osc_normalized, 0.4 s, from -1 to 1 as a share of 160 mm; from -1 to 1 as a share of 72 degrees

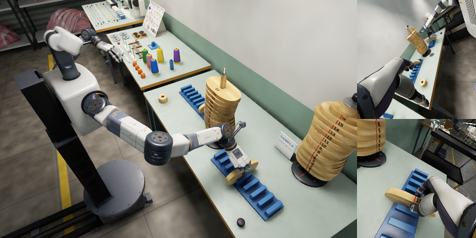R 470 -719 111, 25 -4 -97, -17 -99 0, 15, tips 15 26 125, 15 68 126, 6 43 74, -10 41 66, -22 39 59. L 355 251 334, 12 -32 -94, -32 88 -34, 96, tips 15 12 123, 21 -106 124, 4 -106 125, -13 -107 122, -28 -104 102. Base. Camera -110 -998 998, 44 58 -69, 76 -65 -6

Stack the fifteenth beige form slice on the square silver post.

[-0.001, 0.000, -0.054, -0.006, -0.001, 0.001, 0.69, 0.000, 0.000, 0.000, 0.000, 0.000, 0.000, 0.000, 0.000, 0.000, 0.000, 0.000, 0.000, 0.000, 0.000, 0.000, 0.000, 0.000, 0.000, 0.000, 0.000, 0.000, -1.00, 0.000, 0.000, 0.000, 0.000, 0.000, 0.000, 0.000, 0.000, 0.000, 0.000, 0.000, 0.000, 0.000, 0.000, 0.000, 0.000, 0.000, 0.000]
